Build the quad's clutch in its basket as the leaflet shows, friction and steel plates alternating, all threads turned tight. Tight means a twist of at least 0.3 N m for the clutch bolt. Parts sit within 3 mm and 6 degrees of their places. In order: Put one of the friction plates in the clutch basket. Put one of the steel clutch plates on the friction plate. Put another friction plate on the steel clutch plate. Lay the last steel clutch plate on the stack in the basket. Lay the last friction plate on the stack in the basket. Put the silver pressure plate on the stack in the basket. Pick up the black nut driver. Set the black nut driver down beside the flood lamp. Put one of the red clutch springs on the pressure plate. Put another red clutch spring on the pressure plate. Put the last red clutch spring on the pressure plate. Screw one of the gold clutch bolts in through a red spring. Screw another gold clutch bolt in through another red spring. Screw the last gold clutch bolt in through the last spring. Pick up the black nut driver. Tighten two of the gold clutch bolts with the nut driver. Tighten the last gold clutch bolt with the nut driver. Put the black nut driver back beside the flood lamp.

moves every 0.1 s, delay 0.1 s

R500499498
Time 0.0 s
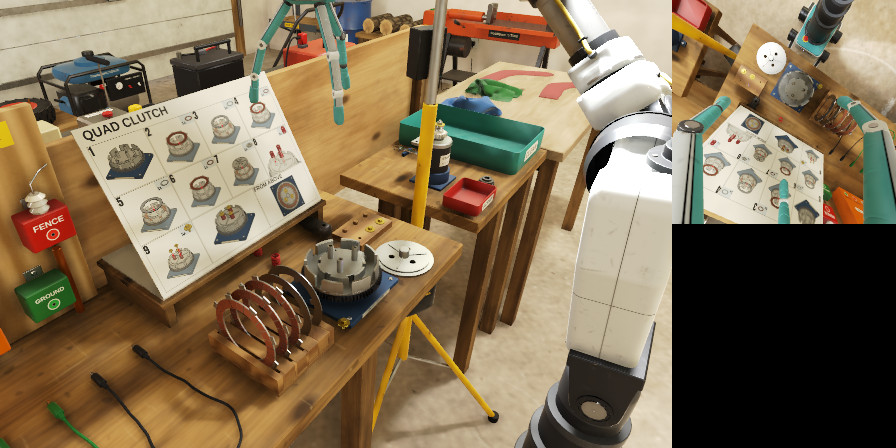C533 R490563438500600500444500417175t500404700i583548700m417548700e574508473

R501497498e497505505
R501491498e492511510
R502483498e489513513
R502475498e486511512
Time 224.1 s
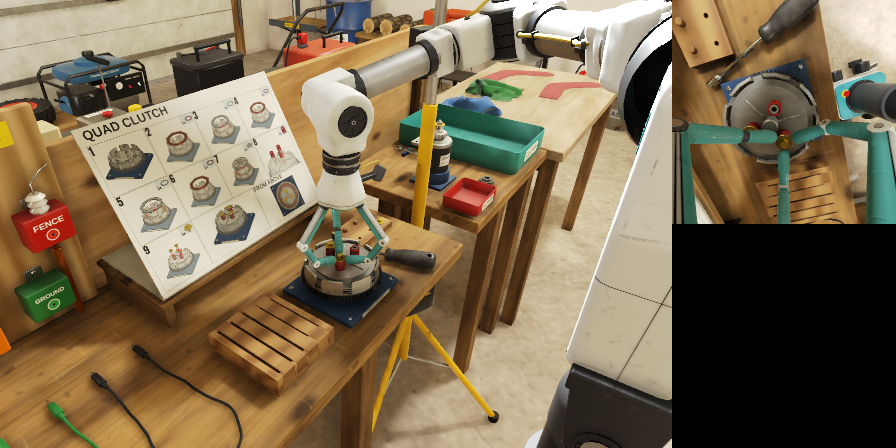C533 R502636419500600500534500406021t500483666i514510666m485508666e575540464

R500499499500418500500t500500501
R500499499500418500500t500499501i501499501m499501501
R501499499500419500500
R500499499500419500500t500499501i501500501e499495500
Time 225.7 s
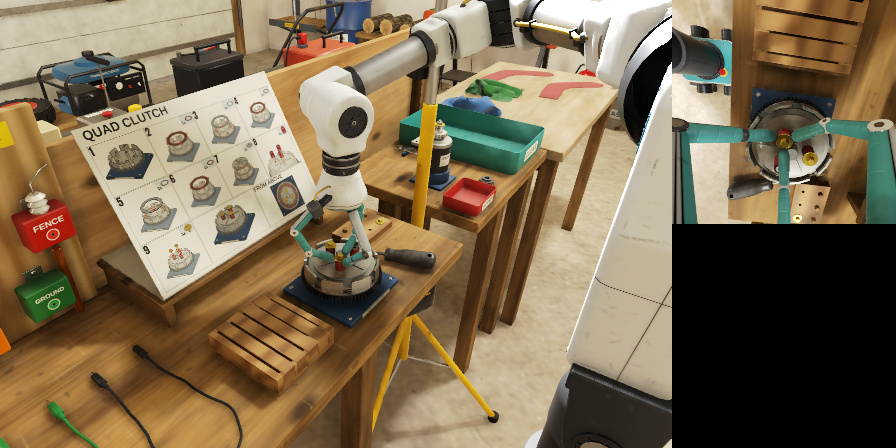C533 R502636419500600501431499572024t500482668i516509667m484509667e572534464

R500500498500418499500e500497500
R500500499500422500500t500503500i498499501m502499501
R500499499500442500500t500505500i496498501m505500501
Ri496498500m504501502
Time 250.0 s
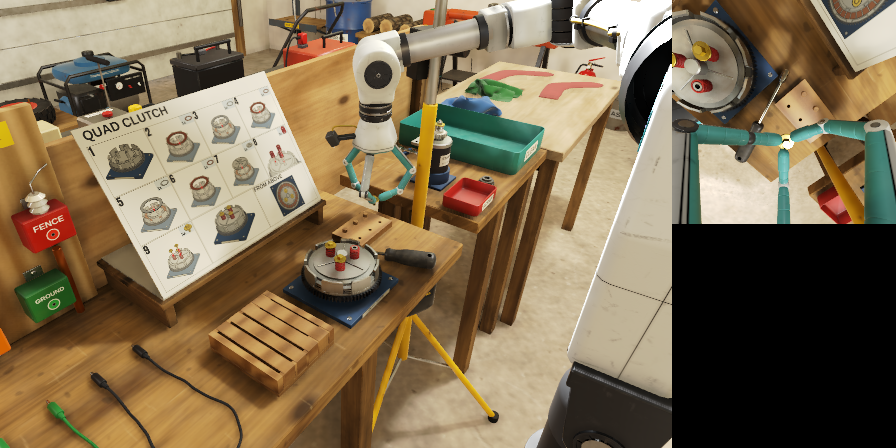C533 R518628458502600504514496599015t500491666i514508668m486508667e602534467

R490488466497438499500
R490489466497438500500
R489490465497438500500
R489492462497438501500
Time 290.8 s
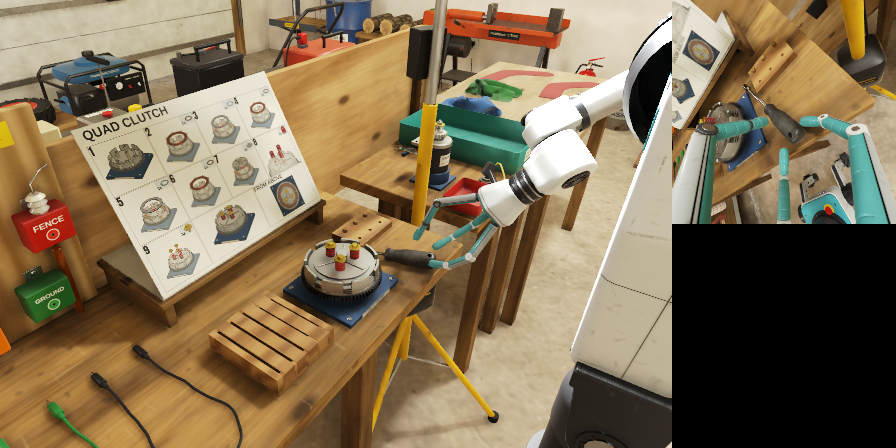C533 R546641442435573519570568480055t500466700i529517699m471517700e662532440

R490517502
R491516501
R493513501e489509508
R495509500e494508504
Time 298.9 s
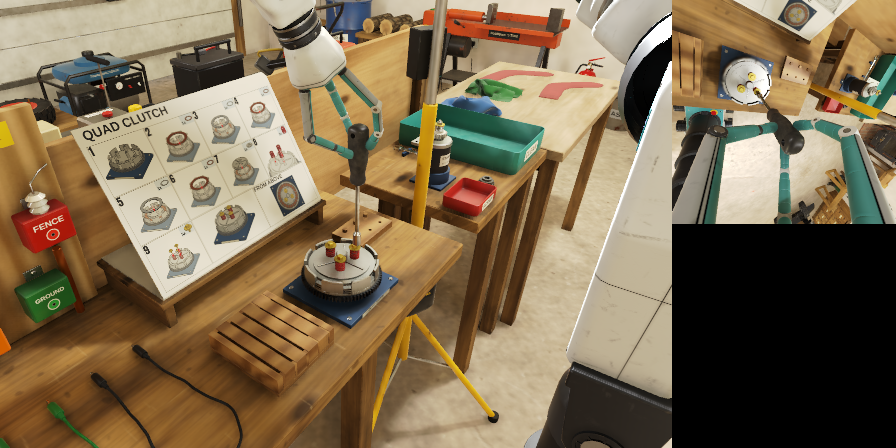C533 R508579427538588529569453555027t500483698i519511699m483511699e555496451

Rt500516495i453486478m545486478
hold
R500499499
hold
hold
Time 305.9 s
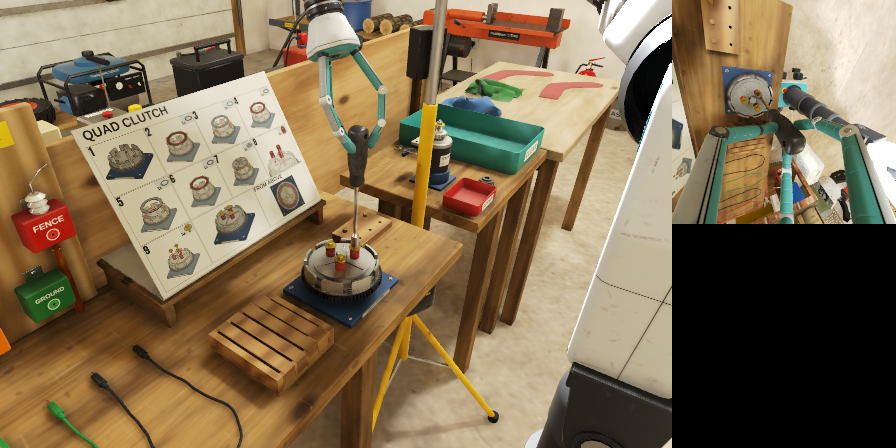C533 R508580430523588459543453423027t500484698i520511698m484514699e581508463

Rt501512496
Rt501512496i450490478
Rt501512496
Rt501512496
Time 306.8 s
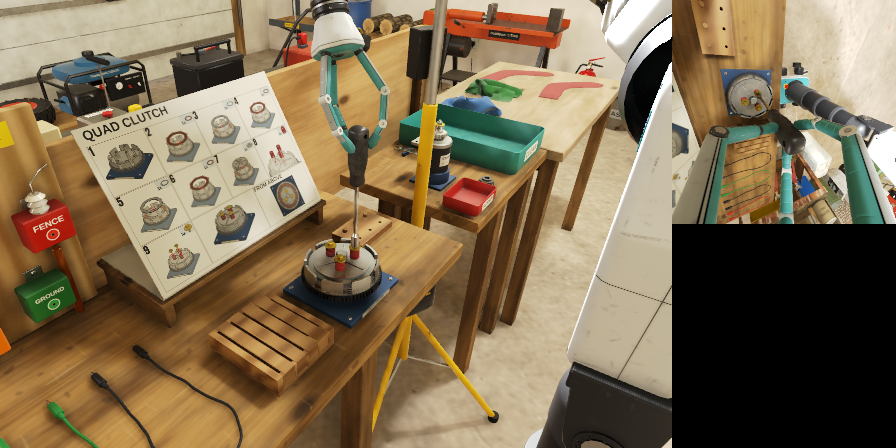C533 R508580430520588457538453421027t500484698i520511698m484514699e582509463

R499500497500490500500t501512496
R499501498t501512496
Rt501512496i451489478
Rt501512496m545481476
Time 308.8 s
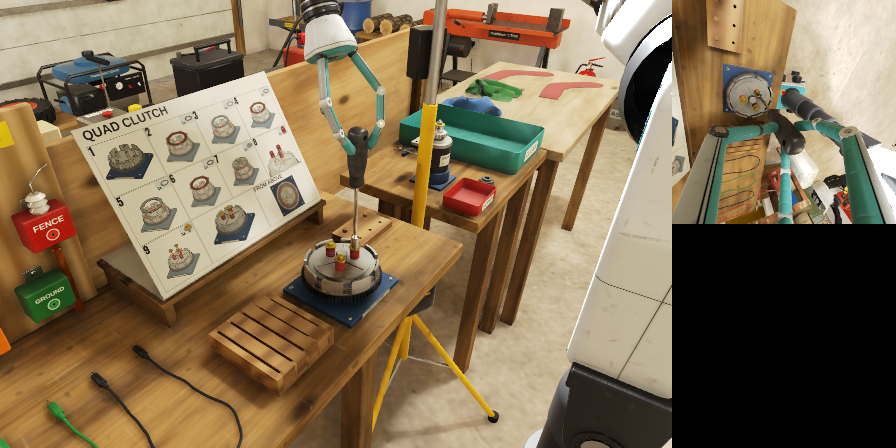C533 R507581429526588460550452427027t500484698i519513699m483513699e578509463

Rt501512496i452487478
R500500498501498500500t501512496
Rt501512497
Rt501512497m546483476
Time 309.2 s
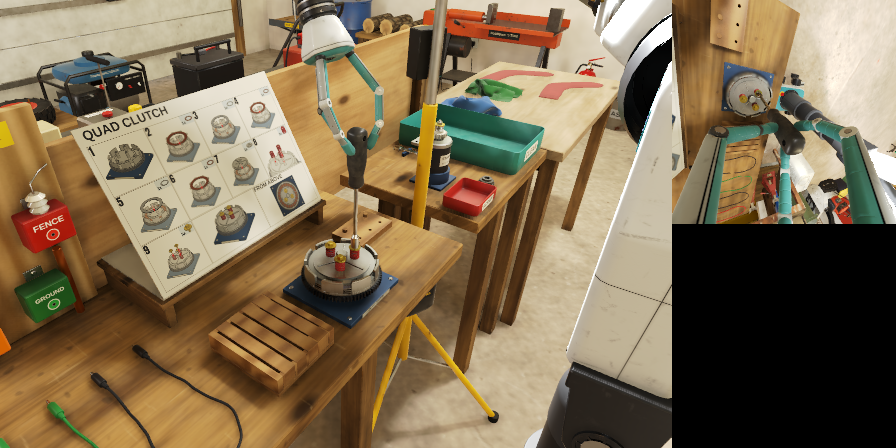C533 R507581429528588462553453430027t500484698i519513699m483512698e576508462

R501501498t501512497
Rt501512496
Rt501512496
Rt501512497
Rt501511497
Rt501511497m546483477
Rt501512497
Rt501512497
R501500497503500502500t501512497
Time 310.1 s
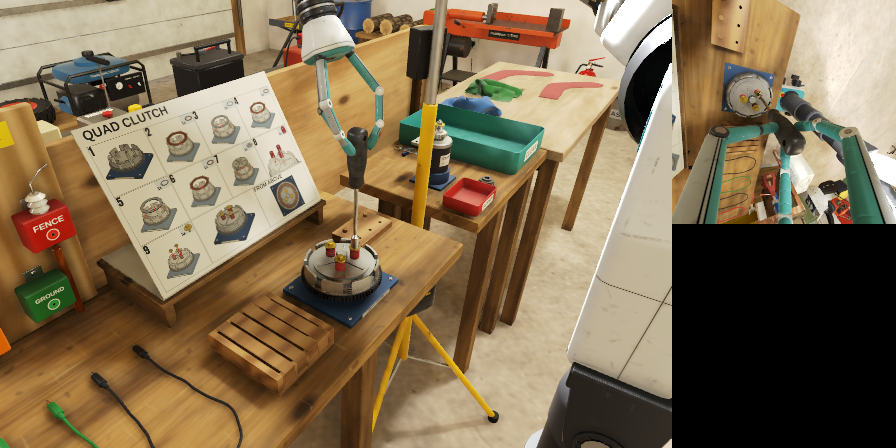C533 R507581429528588462553453430027t500484698i518513699m483513698e576508462

R502500496507500505500
R503499494512500509500m546484477
R505499494515500511500t501511496
R505499493517500512500t501511496
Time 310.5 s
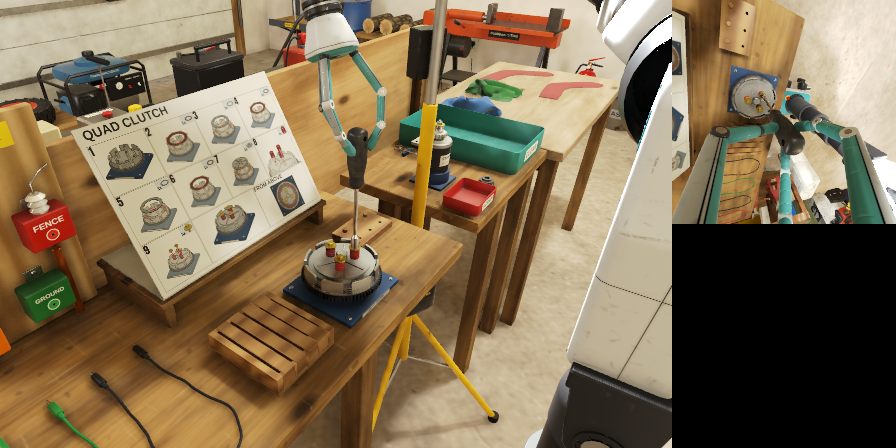C533 R508581429521593471556464426027t500484699i518513698m483512698e580506462

R505500493518500513500t501511496
R505501493518500513500t501510497
R504501493518500513500t501510497
R504502494515500511500t501510497
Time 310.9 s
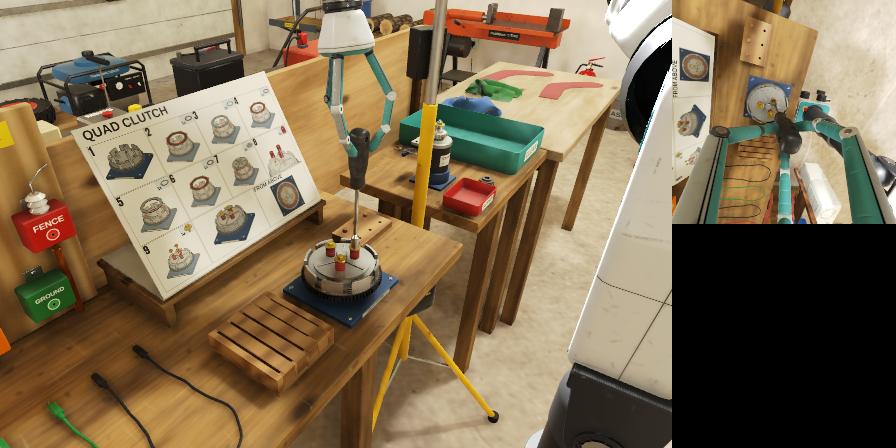C533 R508580428508599489560486421026t500485698i518513698m483511698e587502462

R502503496512501509500t501508497i463489485m534486485
R502504497508501506500t500503499i487497497m513497497
Rt500500499i501501501m500501501
Rt500499500m500502501
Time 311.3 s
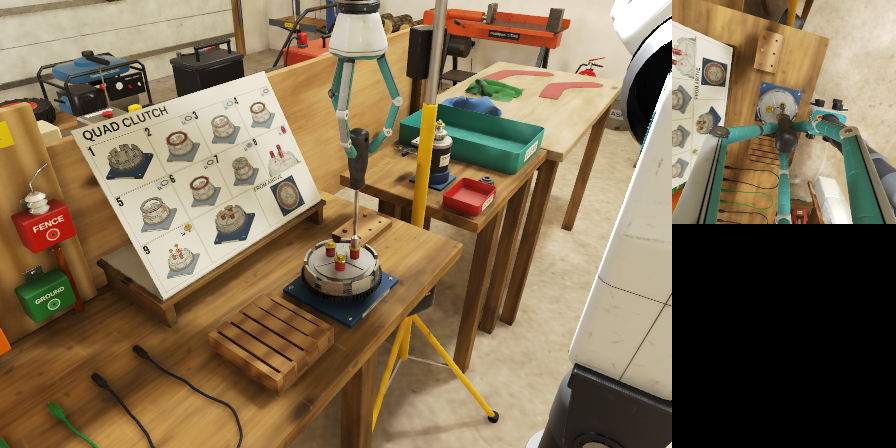C533 R508580428501600498560498420027t500484699i518513698m482510698e589501462

Rt500499500i501501500m499502500
Rt500498500i501501499m499502499
Rt500498500i501501500m499502500
Ri501501500
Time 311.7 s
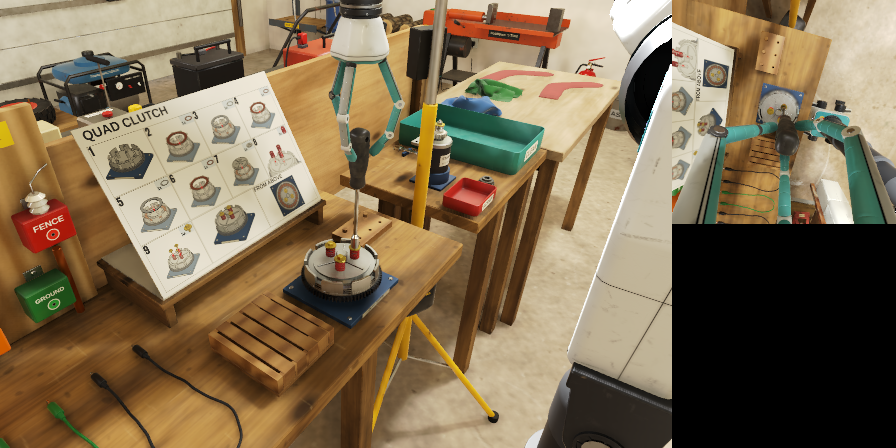C533 R508581428500600500560500420032t500482698i521515698m480513698e590501462

R500498498500499500500t500496501i501500501m499500501
R500498498500495500500t500495501i500499501m500499501
R500499498500490500500i500498501m500499501e502500500
R500499498500483500500t500498500m500499500
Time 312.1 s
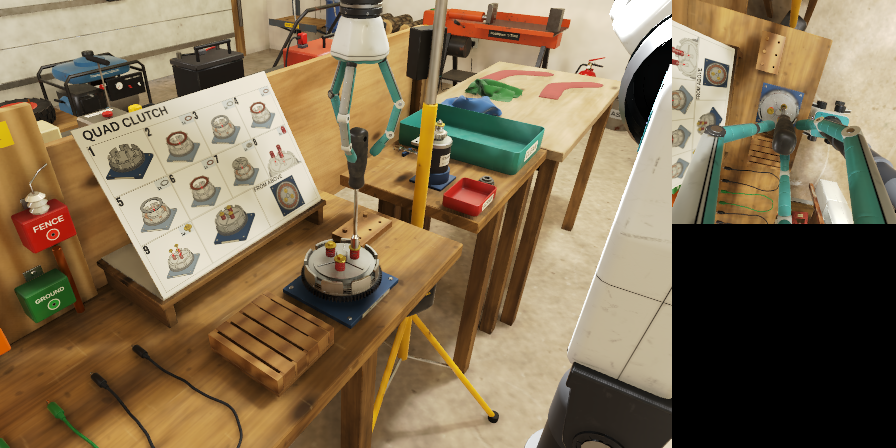C533 R508581428500600499563500422037t500476699i522514699m479513699e590501462

R500499499500476500500t500498500m499499500
R500499498500468500500m499500500
R500500499500461500500
R500500498500454500500e502506502
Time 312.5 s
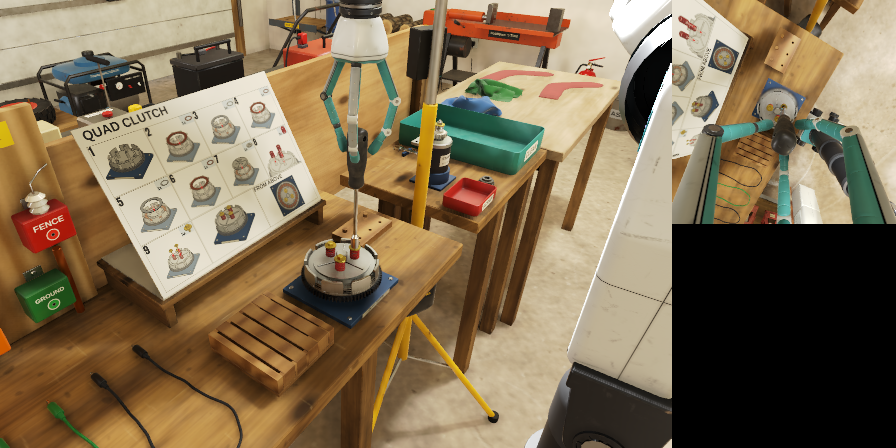C533 R508581428500600499580499441038t500475699i521513699m478512699e590501462

R501500499501450500500
R501500498501451500500
R501499498500455500500
R500499498500462500500
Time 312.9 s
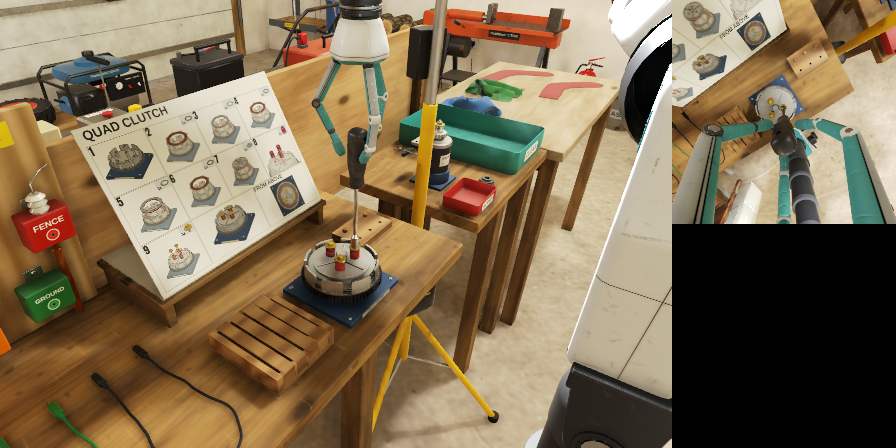C533 R508582428500600500599500489038t500474699i521513699m478513699e589503463

R500499498500468500500
R500499498500476500500e503502501
R500500498500483500500t500502500i498498500m502499500
R500499499500490500500t500504500i496497500m504498500
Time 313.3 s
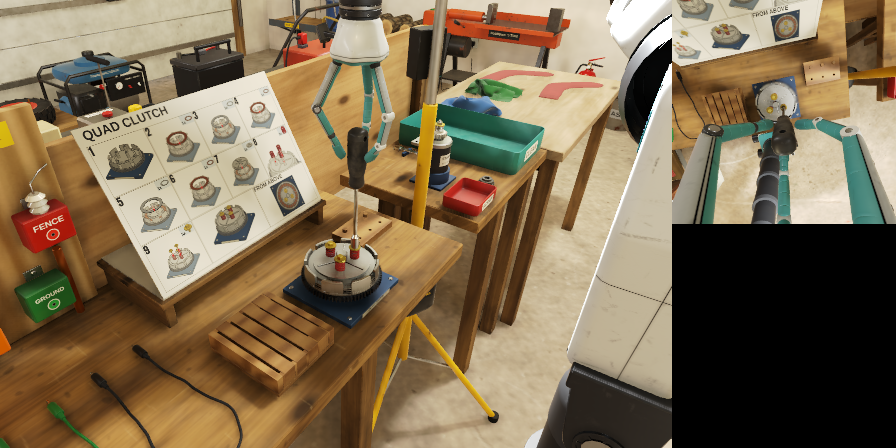C533 R508582428500600500597500523038t500475699i521513699m478513699e589504463

Rt500504500i496497500
Rt500504500i496497500m503498500
Rt500499500i500499500m499500500
Rt500511496i485491494m514491495
Rt500524491i471483486m529483487
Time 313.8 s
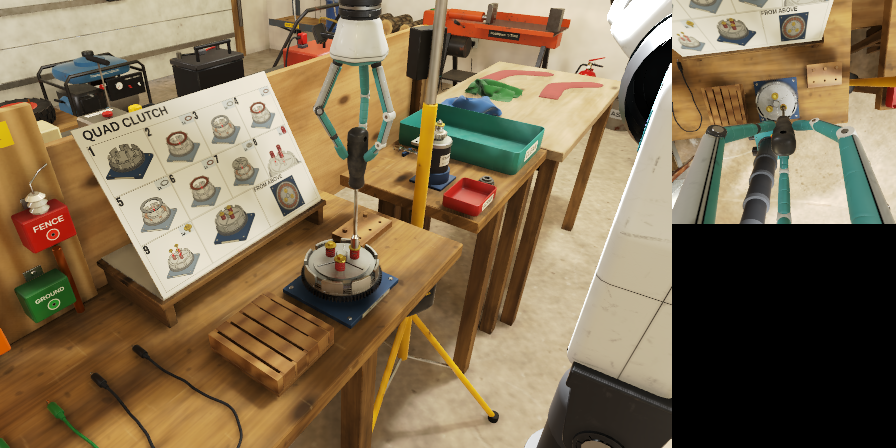C533 R508582428500600500596500529030t500478699i518510700m481511699e589504463

Rt500533487i460478480m540478480
Rt500531488i462478480
Rm539477480
Rm539476480
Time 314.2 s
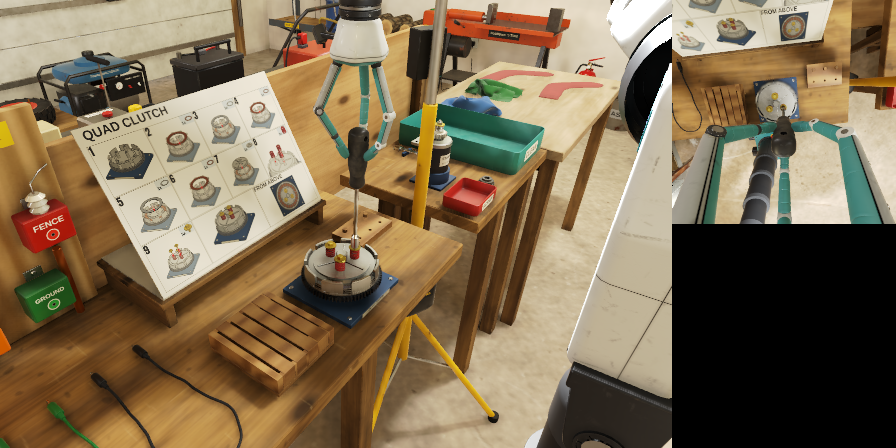C533 R508582428501600500596500529026t500481698i516510698m483511699e589504463

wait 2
R500499498500503500500
R500499498500508500500
R501500498500514500500
R501500498500517500500
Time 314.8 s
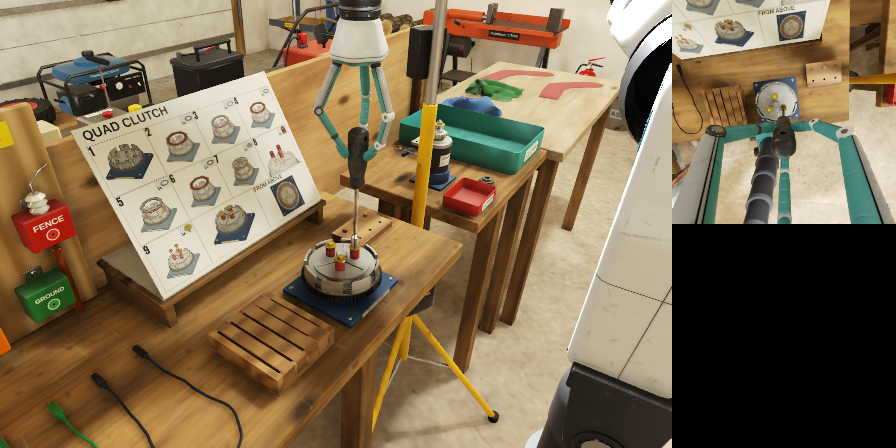C533 R508582428501600500597499523026t500481698i516509698m484511698e589504463

R501500498500519500500
R501500498500519500500t500529489i459480480m536474480
R500500498501519500500i458482480
R500500498501519500500
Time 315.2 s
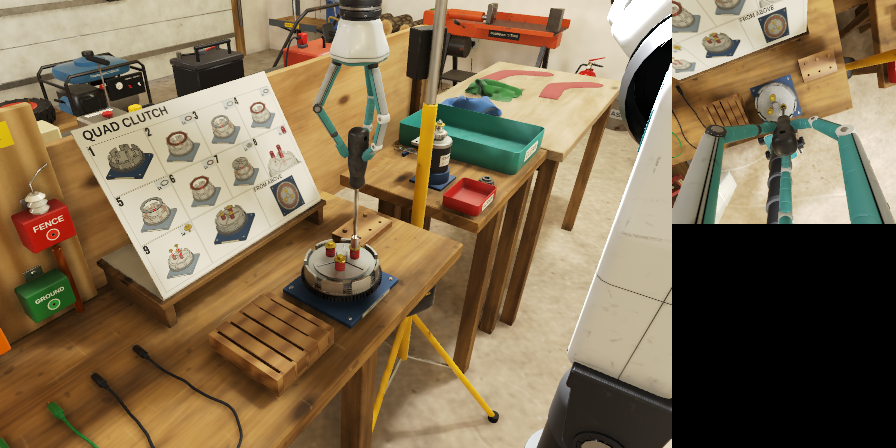C533 R508582428501600500600499505026t500481698i519506699m486512698e589504463

R500500498500519500500i456485480m532472482
R500501498500519500500i454487480m530471482
R501500498500517500500
R501500498500514500500i453489480m529470482
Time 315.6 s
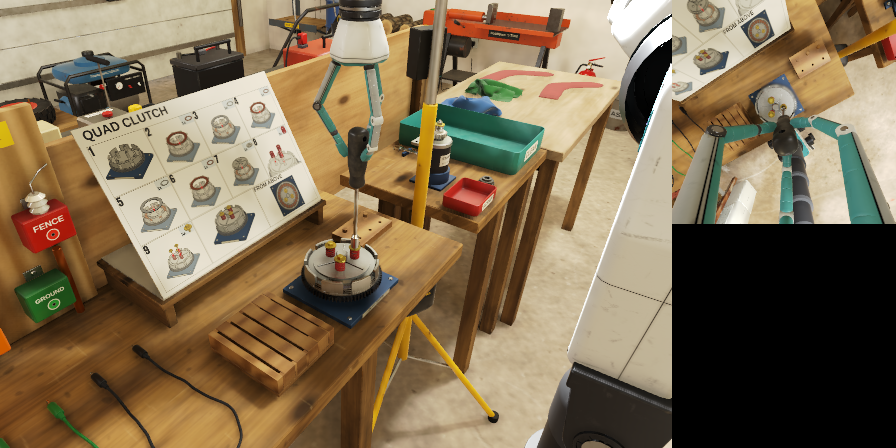C533 R508582428500600500599500483026t500481698i520506699m488513698e589503463

R500500498500510500500
R500500499500508500500i452490479m529469482
R500501499500507500500
R500500499500507500500i452490479m529468481
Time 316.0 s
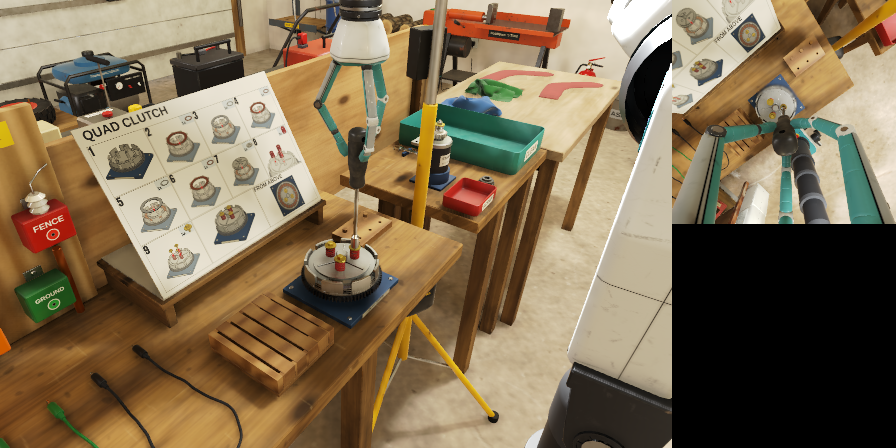C533 R508582428500600500597500475026t500481698i519507699m487512698e589503463

R500500498500507500500
R500500498500507500500
R500500498500507500500
R501500498500507500500
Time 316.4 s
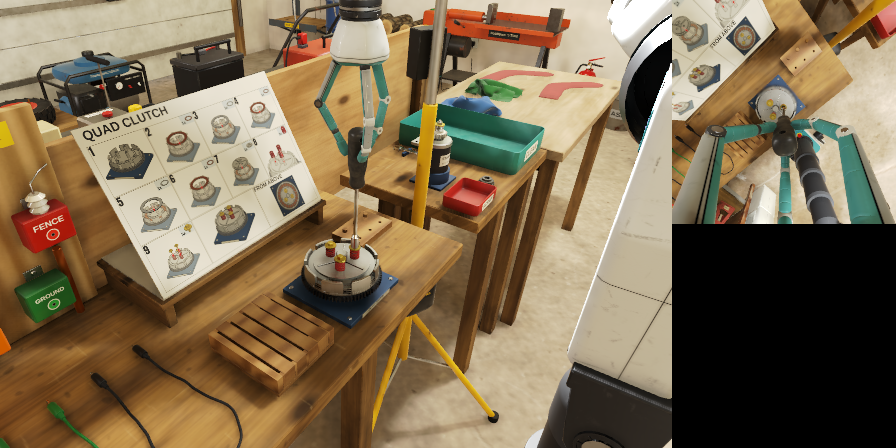C533 R508582428501600500595500468025t500481698i518508699m485511698e589503463

R501501498500507500500t501529489i453490479m531468481
R501500499500507500500
R500500499500508500500
R500500499500508500500
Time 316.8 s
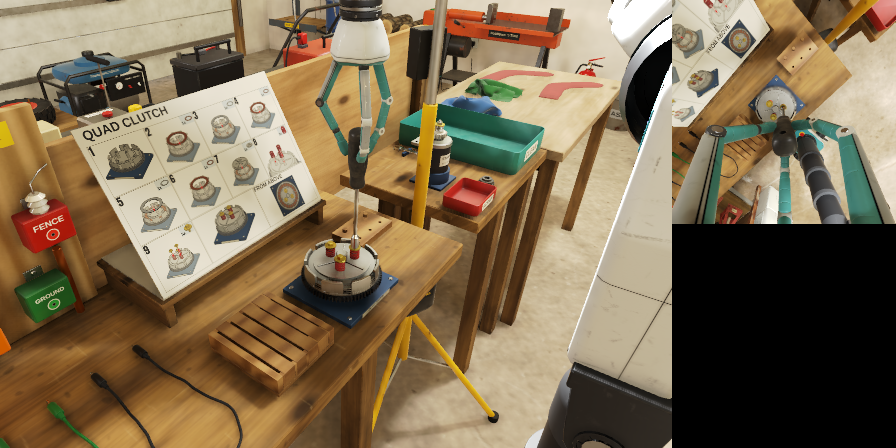C533 R509582428501600500592499461025t500481698i517509699m484511698e589503463

R500501498500507500500t501529489i452490478m532468480
R500501498500507501500
R500500498500507501500
R500499499500499500500
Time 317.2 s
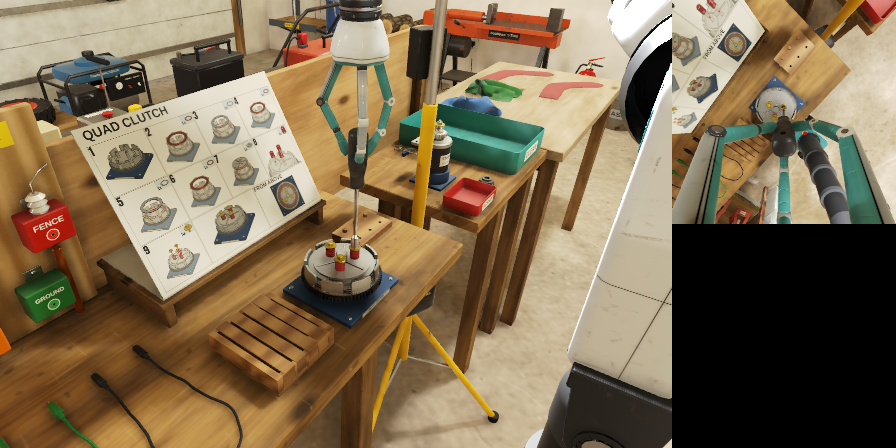C533 R508582428500600500590500455025t500481698i516510698m483510698e589503463

Rt501529489i455488479
hold
R500499498m535471480
hold
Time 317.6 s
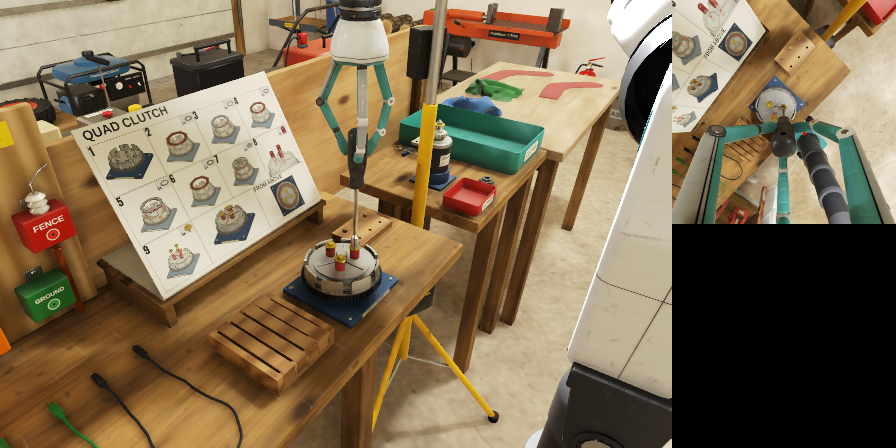C533 R508582428501600500591499458026t500481698i515511698m482509698e589503463

R501499498500502500500
R500500498500505500500
R500500498500509500500i457487480m536472480
R500501498501512500500
R500501498501513500500
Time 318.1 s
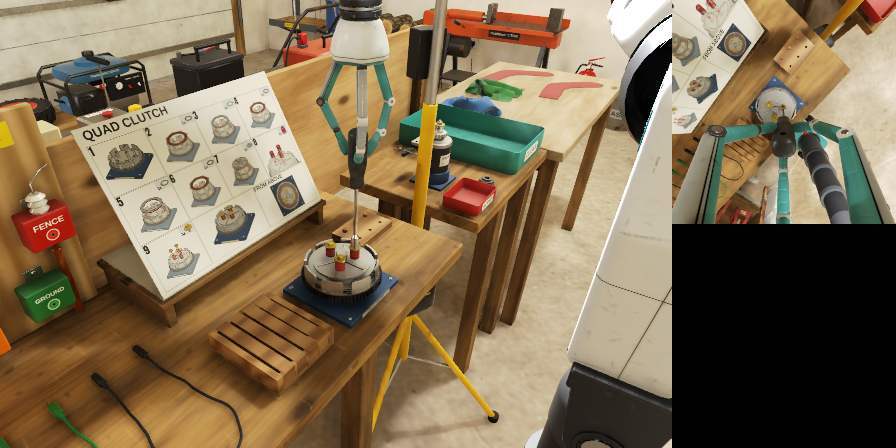C533 R508582428501600500589499454026t500481698i515510698m482509698e589503463

R500501498500513500500
R500501498500513500500
R501500499500513500500
R501500499500513500500t501528490i456486480m537472480
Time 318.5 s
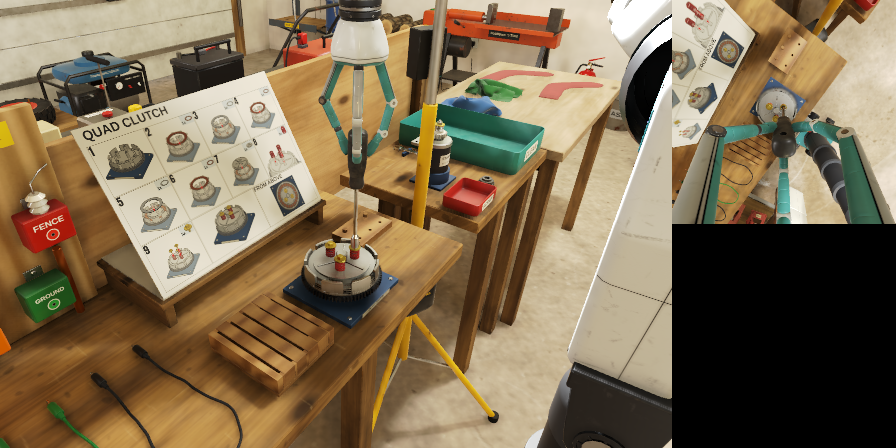C533 R508582428501600500582499443025t500481698i515510698m482510698e589503463

R500500498500513500500
R500501498500514500500
R500501498500514500500
R500500498501514500500
